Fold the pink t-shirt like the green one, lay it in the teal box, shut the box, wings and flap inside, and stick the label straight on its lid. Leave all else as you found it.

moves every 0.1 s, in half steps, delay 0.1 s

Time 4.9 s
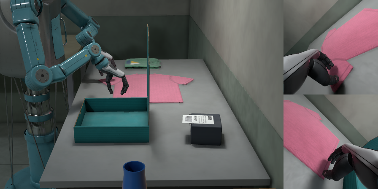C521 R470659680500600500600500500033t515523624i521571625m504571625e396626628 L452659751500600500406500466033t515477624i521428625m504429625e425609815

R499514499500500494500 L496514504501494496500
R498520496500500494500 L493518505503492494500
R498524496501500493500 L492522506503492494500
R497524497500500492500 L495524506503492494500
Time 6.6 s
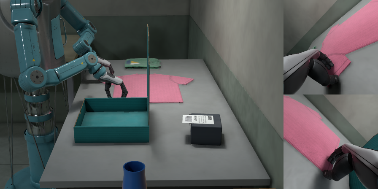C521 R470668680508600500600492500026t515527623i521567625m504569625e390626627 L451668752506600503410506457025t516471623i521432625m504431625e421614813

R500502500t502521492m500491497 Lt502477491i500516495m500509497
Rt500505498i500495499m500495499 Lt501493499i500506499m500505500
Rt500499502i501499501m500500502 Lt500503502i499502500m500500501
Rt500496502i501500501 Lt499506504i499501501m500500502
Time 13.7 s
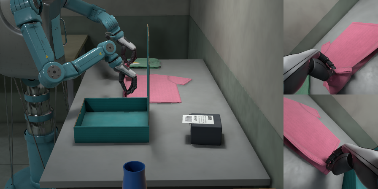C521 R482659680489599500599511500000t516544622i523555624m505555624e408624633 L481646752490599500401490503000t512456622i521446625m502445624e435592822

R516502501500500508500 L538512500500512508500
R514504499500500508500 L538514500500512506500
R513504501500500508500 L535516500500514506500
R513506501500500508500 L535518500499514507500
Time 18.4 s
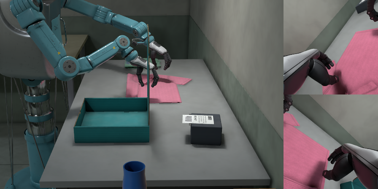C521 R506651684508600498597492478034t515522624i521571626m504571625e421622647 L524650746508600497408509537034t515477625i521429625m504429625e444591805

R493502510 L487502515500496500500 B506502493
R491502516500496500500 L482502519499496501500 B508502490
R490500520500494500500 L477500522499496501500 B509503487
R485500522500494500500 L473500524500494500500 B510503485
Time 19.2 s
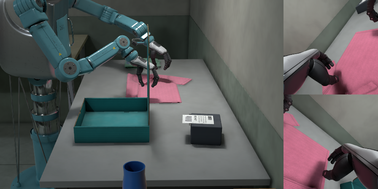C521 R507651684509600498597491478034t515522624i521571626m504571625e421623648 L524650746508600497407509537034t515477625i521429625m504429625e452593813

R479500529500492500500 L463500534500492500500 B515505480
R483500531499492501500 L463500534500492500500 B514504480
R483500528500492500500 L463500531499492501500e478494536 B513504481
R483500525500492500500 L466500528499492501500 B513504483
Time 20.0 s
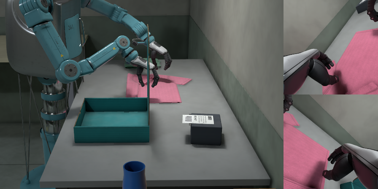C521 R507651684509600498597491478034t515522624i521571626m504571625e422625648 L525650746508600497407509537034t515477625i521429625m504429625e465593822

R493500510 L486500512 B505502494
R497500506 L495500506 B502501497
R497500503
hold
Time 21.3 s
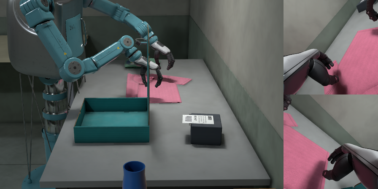C521 R512652684508600498597492478034t515522624i521571626m504571625e428622648 L530651748507600497408508538034t515477625i521429625m504429625e469591822

R562506494501498501500 L560510514501506501500
R561510493500498503500 L559512513500506503500
R559512494 L557516512500506503500
R556520492501498501500 L554524512501506501500
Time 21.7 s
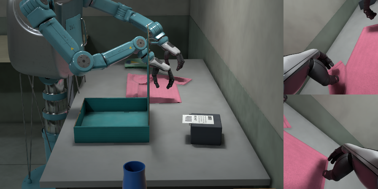C521 R526654684505600498597495478034t515522624i521571626m504571625e437617652 L543653751505600498410505543034t515477625i521429625m504429625e473589817

R550528489 L550532510501504501500
R542526490501498501500 L543528507
R529520492 L531522504500502500500
R514510497 L516512504
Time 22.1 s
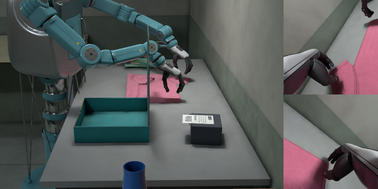C521 R537659682503600499598497479034t515522624i521571626m504571625e444611657 L554658753503600498411503546034t515477625i521429625m504429625e477590809

hold
R500500500
hold
R500502500 L500502500
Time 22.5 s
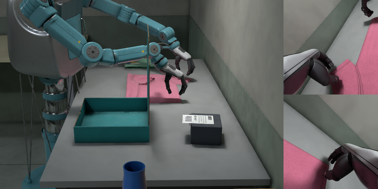C521 R538660681503600499598497480034t515522624i521571626m504571625e445609658 L555660753503600498411504546034t515477625i521429625m504429625e477591807

R503506500 L503506497
R504510498500498500500 L506512497
R506516497500496500500 L508518494
R507522495500496500500 L508522494
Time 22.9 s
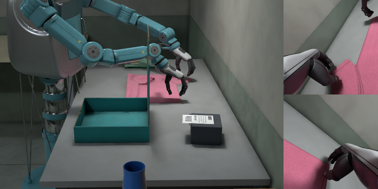C521 R539661681503600499598497480034t515522624i521571626m504571625e446609658 L556661753503600498411504546034t515477625i521429625m504429625e478591806

R506526497500496500500 L506526497
R503526500 L503526500
R500522500 L501522499
R500516500 L501514499
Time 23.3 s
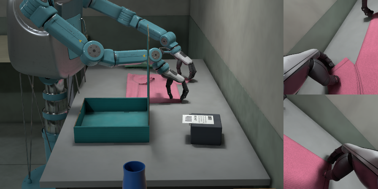C521 R540666681503600499598497483034t515522624i521571626m504571625e446608660 L557666752503600498411503546034t515477625i521429625m504429625e478594801

L500508500
hold
hold
Rt501502500i500498500m500499500 Lt500499500i500501500m500502500
Rt501506499i500495499m500498499
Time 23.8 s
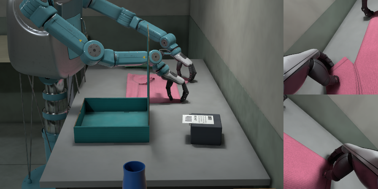C521 R540668681503600499598497483034t515522624i521571626m504571625e447608660 L557668752503600498411504546034t515478625i521429625m504429625e478594800

Rt501513498i500491498m500495499 Lt501498499
Rt501516496i500490497m500494498
Rt501515496i499491498m500494499 Lt501497500i500502500m500502500
Ri499494499m500495499 Lt501492499i500505499
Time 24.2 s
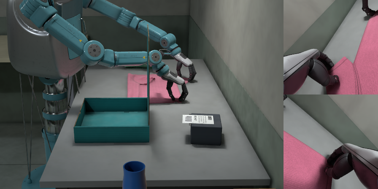C521 R540668681503600499598497483013t516535622i521561623m504566624e447608660 L558668752503600498411504546031t515476624i521430625m504430625e478594800

Rt500501500i500499500m500498500 Lt501483496i499511497m500505498
Rt500496502i500501501 Lt502476492i499515495m500508497
Rt499494503i501503502m500500501 Lt501485495i500509497m500506498
Rt499495502 Lt500496499i500503500m500503500
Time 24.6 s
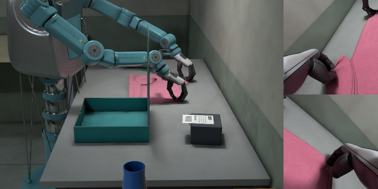C521 R540668681503600499598497483008t516538621i521559623m504563624e446608660 L557668752503600498411504546003t516458619i520442622m504437623e478594800

Rt499495502i500503501m500501501 Lt500502502i500500501
Rt500494502i500504501m500502501 Lt500504502i500499501m500500501
Rt500493502i500505501m500503501 Lt499505502i500498501m500500501
Rt500493501 Lt499505502
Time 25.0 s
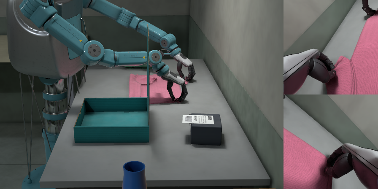C521 R540668681503600499598497483016t515533623i521563625m504564625e447608660 L557668752503600498411504546005t516460621i521442623m504438624e478594800

Rt500493501 Lt499505502i500498501
Rt499496501i500499500m500499500 Lt500504502i500498501m500499501
Rt499497501i500499500 Lt500504501i500498501
Rt500500501i500498500m500497500 Lt500504501
Rt501508498i500495498m500497499 Lt500504501i500498501
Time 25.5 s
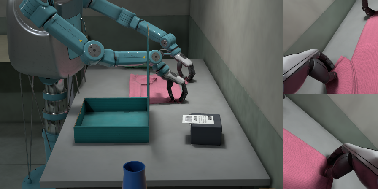C521 R540668681503600499598497483021t515529624i521564625m504565625e447608660 L557668752503600498411504546012t516465623i521439624m504438625e478594800

Rt501517495i500489497m500495498 Lt500504501
Rt502519494i499488497m500494498 Lt500504501
Rt501511496i499493498m500496498 Lt500504501
R500502500t500502500i500498500m500498500 Lt499504501
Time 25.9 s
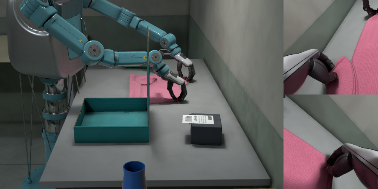C521 R540668680503600499598497483001t516542621i521556623m504560624e447608660 L558668752503600498411504546015t515467624i521437625m504438625e478594800

Lt500499500i500502499
Lt501491498i500507498m500503499
Rt500500501i500499500 Lt502484495i500511497m500505498
Rt500497501 Lt502483494i500511497m500506498
Rt500500501m500499500 Lt502482492i499512495m500507497
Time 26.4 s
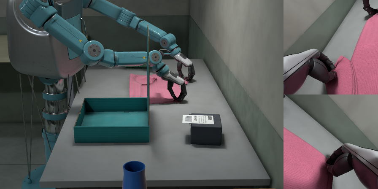C521 R540668681503600499598497483000t516542622i521556624m504558624e446608660 L557668752503600498411504546004t516460622i521443624m504440624e478594800

Lm500505498
Rt501505499i500496499m500498500 Lt503478490i499516493m500506498
Rt501511496i499491497m500495499
Rt502519491i499486494m500493497 Lt504474486i499520491m501507497
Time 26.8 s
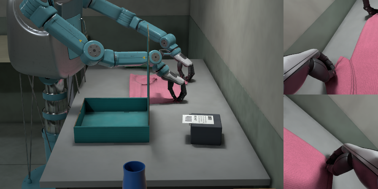C521 R540668681503600499598497483000t516542622i521555624m504557624e446608660 L557668752503600498411504546000t516457621i521443624m504445623e478594800

Ri499486494m500493497 Lm501507497
Rt504525486i499481491m500491496 Lt503473485i497522490m501507497
Rt504524487i499482491m501491496 Lm500508497
Rt504523487m501491496 Lt504473485
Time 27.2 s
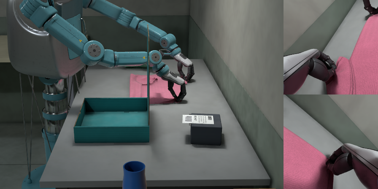C521 R540668681503600499598497483000t515548620i521552623m503554623e446608660 L557668752503600498411504546000t515455621i524445624m505446622e478594800

Rt505523487i499481491m501490496 Lt505473485i497522489
Rt505523486i498480490 Lm501509496
Rt505524486
Ri499479489m501489495
Rt505525486 Lt506472485
hold
Li498523489m501510496
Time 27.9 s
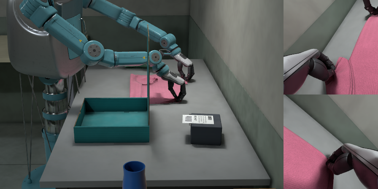C521 R540668681503600499598497483000t514549620i520552624m502554624e446608660 L557668752503600498411504546000t514455621i522445625m504446623e478594800

Ri499479489 Lt506472484
R500500500499498499500 L500498500
R500496500500498497500t506525485 L497488500501496499500t506471483i498524488m501511495
R499490499500500494500 L492476500500492497500
R496482499500500494500 L487466499498488496500e496486537
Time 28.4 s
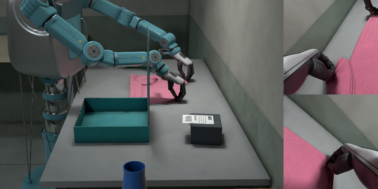C521 R540668681505600499599495484000t514549620i521552624m502554624e446609660 L557666752504600498411504545000t514455622i521445625m503446624e478594801

R494480500498498493500 L483462501497486494500e493488537
R494482500498498493500 L482462499497484494500t506470483e489494536
R494482500498498493500m502489494 L479466500497484494500
R492486500500498494500 L479472500497486494500
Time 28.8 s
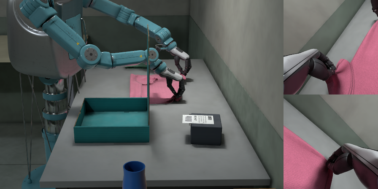C521 R539664680510600498598490485000t514549620i521552624m502554624e443612657 L553659752508600497407509534000t514455622i521446625m503447624e476592809

R490488502500498492500 L476474500498484493500
R489490501500498492500i498479489m503489495 L472476498500484494500m502511495
R487492499498496493500 L469478499500484494500
R487492499498496493500 L467478500498482493500
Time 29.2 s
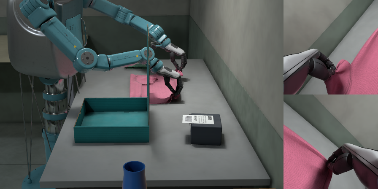C521 R537661681515599498598484486000t514549620i522551624m503554624e440615654 L548653752513599497404514523000t514455622i522446625m504446624e473593814

R486494498498496493500t506526485m502488494 L465482500500482492500
R484494499500496492500 L462482498500482492500
R483494501500496492500 L457486499498482493500
R483496501501496493500e481508480 L456488501498484493500
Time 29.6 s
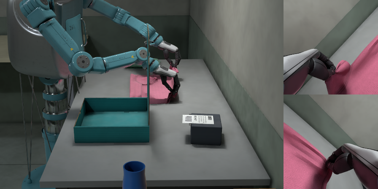C521 R534660680521598497597479489000t515549621i522551624m505554625e435618651 L540649752520598498403520510000t514455622i522446625m505446624e470595818

R483496501500496494500 L460490499500486494500
R486498501498496496500 L469494499501488496500
R492500500500498497500 L479498500500492497500
hold
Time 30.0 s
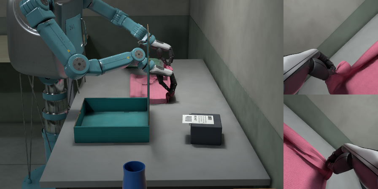C521 R531659681525597498596475492000t515549621i522551624m505554625e431620647 L533647752524597500403524500000t514455622i522446625m505446624e467598819

hold
hold
hold
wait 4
R496500499500500497500 L490502499500496497500e501500499
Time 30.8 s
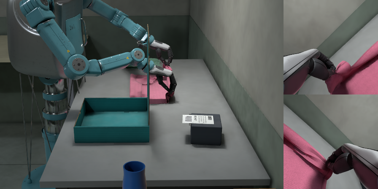C521 R531659681526597498596474492000t515549621i522551624m505554625e431620647 L532647752524597500403524500000t514455622i522446625m505446624e466598819

R493500499498498493500 L480504498501494493500
R490502496498496490500 L470506497501492490500
R487504496499496486500 L463510496502488489500
R484506496499496486500 L460514496502486486500
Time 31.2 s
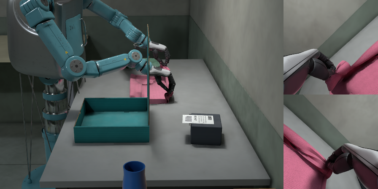C521 R529659680531595498595469494000t515549621i522551624m505554625e428621646 L527648752529596502405529495000t514455622i522446625m505446624e465600819

R486504498499496486500 L462516498502488486500
R487506496499496486500 L462516498502488486500
R487508496499496486500 L464518497502488486500
R487508496501498484500 L466520496502486486500
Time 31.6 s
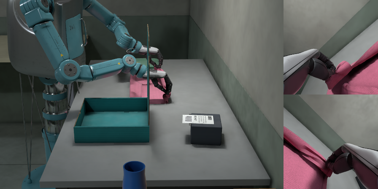C521 R527660680541591498591459497000t515549621i522551624m505554625e422624644 L520651751539592506409540486000t514455622i521446625m505446624e462606817

R489508498499498483500 L467522497502486486500e488526475
R489510498499498483500 L469526496505486486500
R489514498499496483500 L470528497505486486500
R489516498499496483500 L470530497505486486500
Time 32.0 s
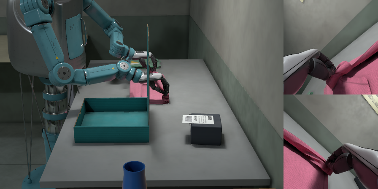C521 R524662679552586499586448498000t515550620i522551624m505555626e415627644 L513656751548587513416549479000t514455622i521446625m505446625e458612812

R489516501501498484500 L473530497505486486500
R492514500501498487500 L479526497502488489500
R493510499501498490500 L486520498502492491500
L493510499i498523488m500512494
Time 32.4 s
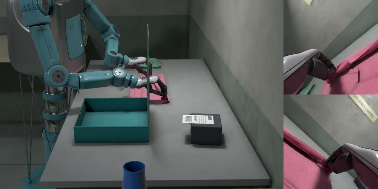C521 R523664679560580500580440501000t514552620i522550624m505556626e409630648 L508661751554582519423558472000t514455622i521446625m505446625e454618805

L496504499
hold
L500500500
hold
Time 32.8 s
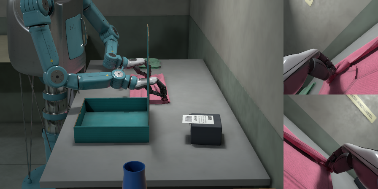C521 R522665679561579501579439500000t513553619i522547623m505557627e408631649 L507662750555581520424559472000t514455622i521446625m504446625e453620804

hold
Rm500483491
R501502499t507520488
Ri498486492
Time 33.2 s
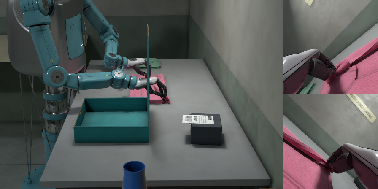C521 R522665679561579500579439500000t512554618i521544621m504559628e408631649 L507662750555581520424559472000t514455622i521446625m504446625e453619804

Rt507519488
hold
hold
R499500501
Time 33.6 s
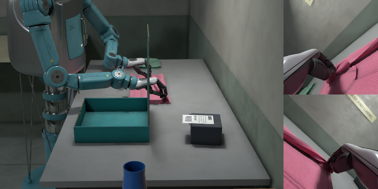C521 R522665679561579501579439500000t512556618i520543621m503559628e408631649 L507662750555581520424559472000t514455622i521446625m504446625e453619804

hold
hold
hold
hold
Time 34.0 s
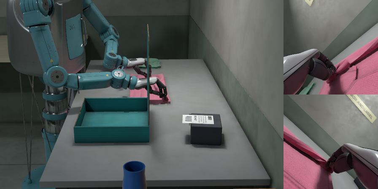C521 R522665678561579500579439500000t512556617i520542620m503559628e408631649 L507662750555581520424559472000t514455622i521446625m504446625e453619804

hold
hold
hold
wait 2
R492500500
